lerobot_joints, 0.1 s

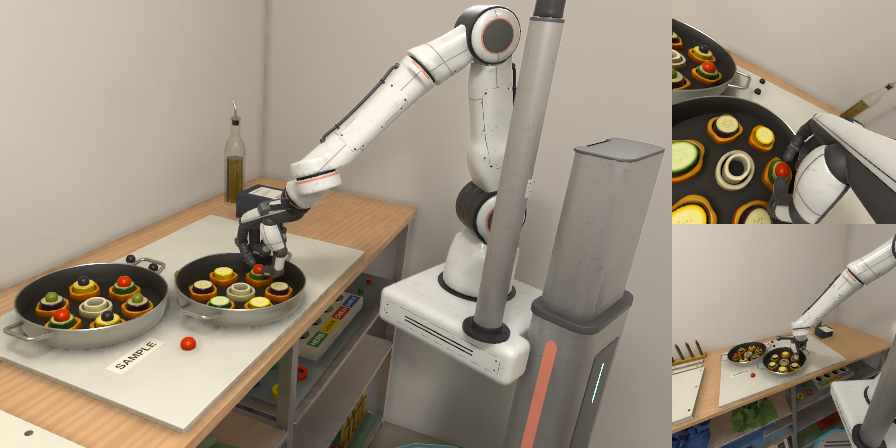R joints -57 6 132 -72 41 95, 404 339 40, 1 0 -100, 100 0 1, 16, tips 24 40 155, 25 92 157, 9 61 101, -14 57 89, -31 57 78. Torso joints 530. Base. Camera -501 1053 599, 65 -68 -35, -70 -71 8
{"j1.pos": -56.6, "j2.pos": 5.6, "j3.pos": 132.3, "j4.pos": -71.5, "j5.pos": 40.9, "j6.pos": 95.4, "grip.pos": 12, "thumb_x.pos": 24.4, "thumb_y.pos": 39.8, "thumb_z.pos": 154.6, "index_x.pos": 24.5, "index_y.pos": 92.1, "index_z.pos": 156.5, "middle_x.pos": 9.2, "middle_y.pos": 61.5, "middle_z.pos": 100.9, "ring_x.pos": -13.8, "ring_y.pos": 57.3, "ring_z.pos": 89.1, "little_x.pos": -31.0, "little_y.pos": 56.6, "little_z.pos": 77.9, "t1.pos": 530.2, "forward.pos": 0.0, "left.pos": 0.0, "turn_left.pos": 0.0}

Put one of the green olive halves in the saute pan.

{"j1.pos": -57.4, "j2.pos": 5.5, "j3.pos": 129.4, "j4.pos": -68.4, "j5.pos": 46.1, "j6.pos": 90.8, "grip.pos": 10, "thumb_x.pos": 24.4, "thumb_y.pos": 41.5, "thumb_z.pos": 154.6, "index_x.pos": 24.5, "index_y.pos": 91.2, "index_z.pos": 156.7, "middle_x.pos": 9.2, "middle_y.pos": 61.9, "middle_z.pos": 104.8, "ring_x.pos": -13.8, "ring_y.pos": 57.3, "ring_z.pos": 92.1, "little_x.pos": -30.0, "little_y.pos": 54.6, "little_z.pos": 81.9, "t1.pos": 530.3, "forward.pos": -0.2, "left.pos": 0.0, "turn_left.pos": 0.0}
